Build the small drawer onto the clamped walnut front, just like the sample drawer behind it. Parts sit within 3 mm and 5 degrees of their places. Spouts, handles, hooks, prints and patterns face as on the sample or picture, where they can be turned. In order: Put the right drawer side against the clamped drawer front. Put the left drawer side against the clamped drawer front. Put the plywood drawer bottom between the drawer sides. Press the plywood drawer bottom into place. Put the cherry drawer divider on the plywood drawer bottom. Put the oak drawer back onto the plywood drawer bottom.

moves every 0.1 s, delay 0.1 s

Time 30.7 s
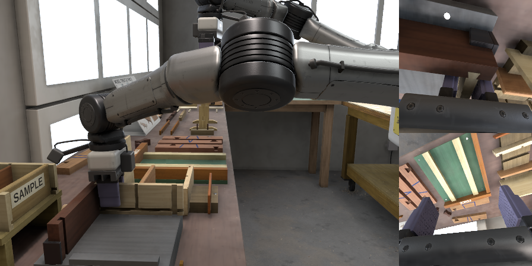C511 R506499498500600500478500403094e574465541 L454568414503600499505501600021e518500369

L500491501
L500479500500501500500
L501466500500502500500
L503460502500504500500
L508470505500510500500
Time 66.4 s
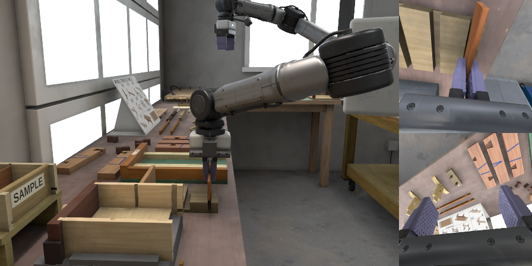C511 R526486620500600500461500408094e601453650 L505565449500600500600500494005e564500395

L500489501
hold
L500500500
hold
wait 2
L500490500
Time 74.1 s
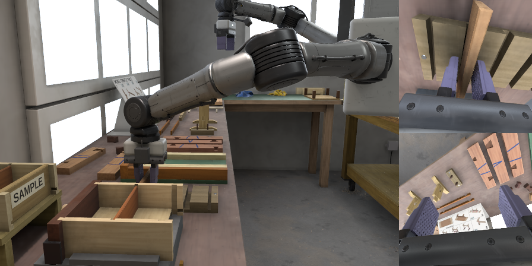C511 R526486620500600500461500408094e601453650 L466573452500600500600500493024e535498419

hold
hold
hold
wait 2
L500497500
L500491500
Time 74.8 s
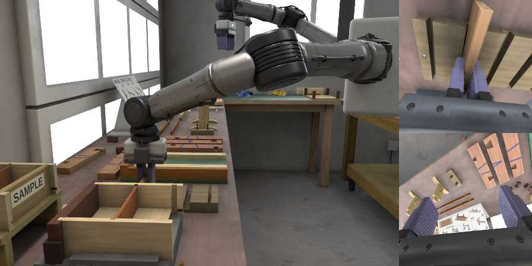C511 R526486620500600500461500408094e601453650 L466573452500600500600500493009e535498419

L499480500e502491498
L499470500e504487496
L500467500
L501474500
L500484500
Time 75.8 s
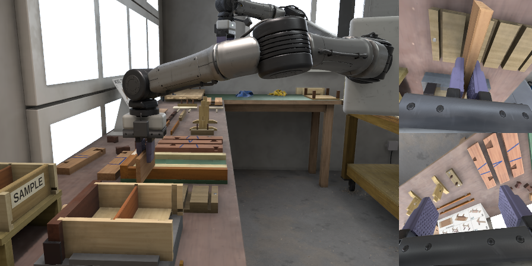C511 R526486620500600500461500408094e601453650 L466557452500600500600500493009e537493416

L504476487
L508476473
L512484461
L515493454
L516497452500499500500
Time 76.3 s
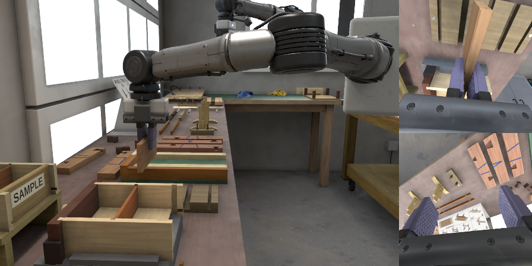C511 R526486620500600500461500408094e601453650 L469547442500600500600500492009e544492410

L515497452
L515498452
L515498452
L515497452499499500500
L515497452
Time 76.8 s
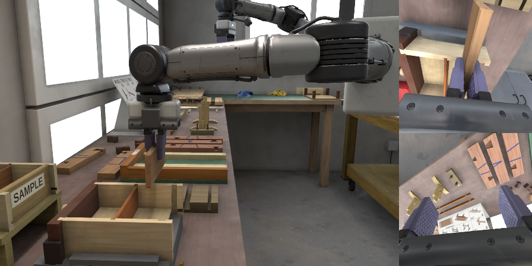C511 R526486620500600500461500408094e601453650 L477546416500600500600500493009e557496399

L514497454
L513499459
L509504472
L505509486
L501508496
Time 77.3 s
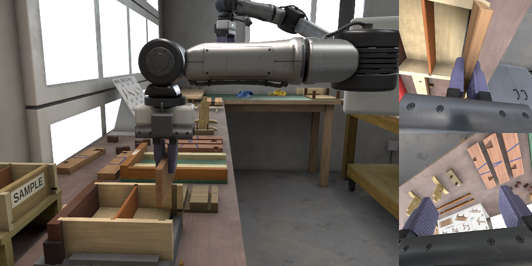C511 R526486620500600500461500408094e601453650 L484545393500600500600500494009e566498394

L500505499
hold
hold
L500500500
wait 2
L500501500500499500500
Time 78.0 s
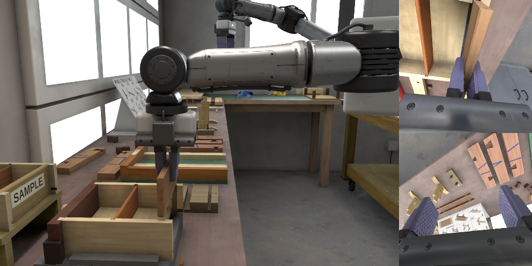C511 R526486620500600500461500408094e601453650 L485548392500600499600500494009e567499394

L500502500
L500503500
L499504500
L499506500
L500507500
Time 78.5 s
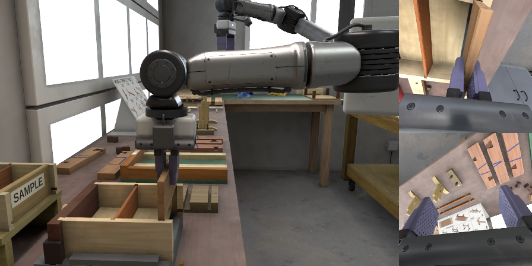C511 R526486620500600500461500408094e601453650 L485550392500600499600500495009e566499394

L500509500500500500500
L500510500
L500512500
L500514500
L500517500
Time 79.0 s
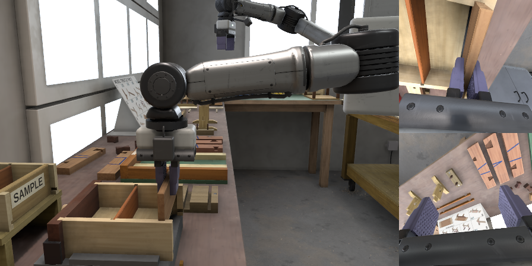C511 R526486620500600500461500408094e601453650 L485555392500600499600500495009e566499394

L500519500
L500518501
L500517500
L500514500
L500511500
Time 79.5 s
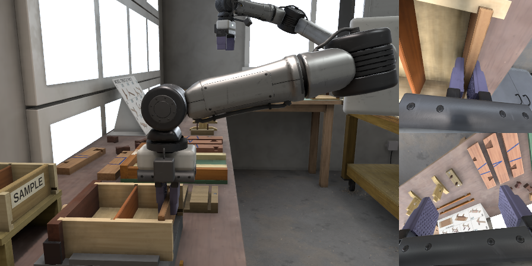C511 R526486620500600500461500408094e601453650 L485564392500600500600500495009e565499395

L500506500
hold
hold
L500502500
L500501500500500500510
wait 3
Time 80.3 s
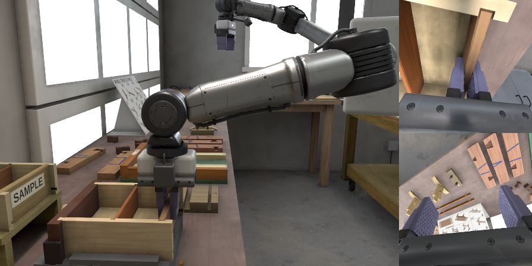C511 R526486620500600500461500408094e601453650 L485565392500600500600500495009e564499395

hold
hold
L499498500
L500490500
L500479500
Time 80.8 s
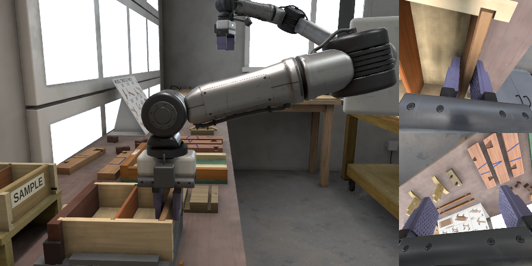C511 R526486620500600500461500408094e601453650 L485565392500600500600500495019e564499395

L500466500
L502457500
L511454499
L520456498500500500526
L531464498
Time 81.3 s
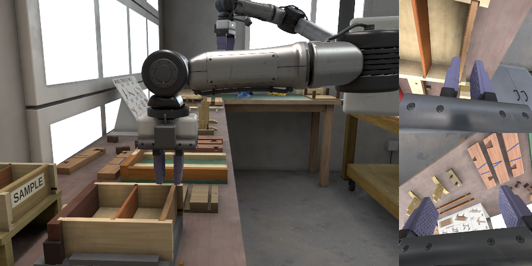C511 R526486620500600500461500408094e601453650 L488544392500600500600500495019e571499392

L535473498
L530482499e526509492
L521489499e517508495
L511495500e508505498
hold
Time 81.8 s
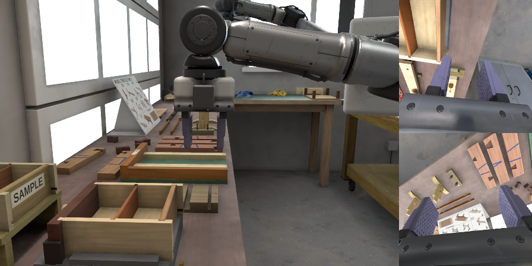C511 R526486620500600500461500408094e601453650 L501533391499600500600501495045e582502388

hold
hold
L500500500
hold
hold
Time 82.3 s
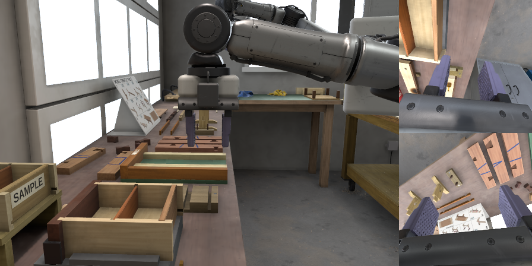C511 R526486620500600500461500408094e601453650 L502533391500600500600500495045e582503388

hold
hold
hold
hold
hold
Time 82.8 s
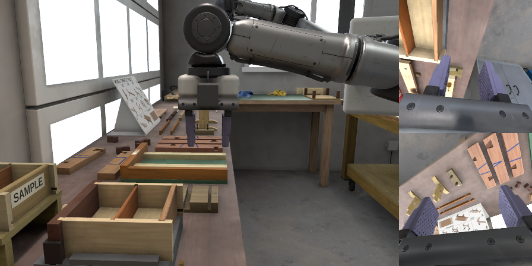C511 R526486620500600500461500408094e601453650 L502533391500600500600500495045e582503388

done
